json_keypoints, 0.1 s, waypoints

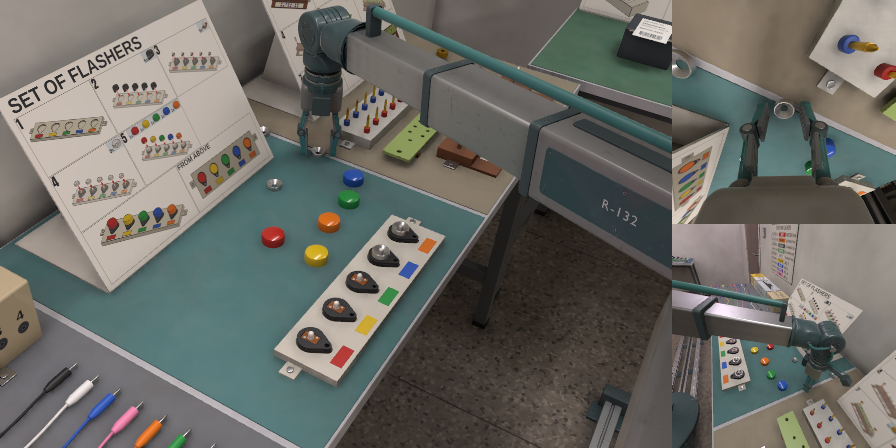R 774 -349 18, 0 0 -100, -87 -50 0, 40. Camera 213 649 771, 35 -69 -63, -86 -50 6
{"arm": {"points": [773.7, -349.1, 138.4, 799.6, -333.8, 18.4, 747.7, -363.7, 18.3]}}

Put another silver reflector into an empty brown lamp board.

{"arm": {"points": [773.3, -349.0, 139.5, 789.1, -339.7, 19.6, 758.1, -357.7, 19.4]}}
